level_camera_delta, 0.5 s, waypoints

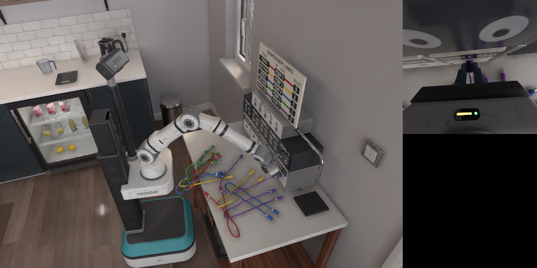R 342 1144 1050, 49 86 14, 27 0 -96, 15. Base. Camera 1997, -4 63 78, 100 6 0

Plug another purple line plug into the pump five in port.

R496494499500500500513 B500500500
